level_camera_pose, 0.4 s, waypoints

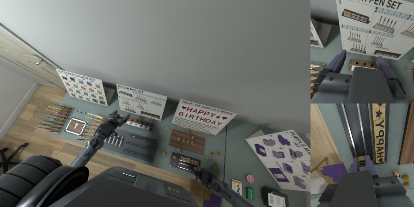R 332 970 -252, 1 100 0, 26 0 96, 23. L -250 776 173, 18 74 65, 96 0 -26, 94. Base. Camera 1005, 0 95 31, 100 0 0
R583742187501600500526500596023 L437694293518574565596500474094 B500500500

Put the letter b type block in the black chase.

R584743187502600500526500596033 L438694293
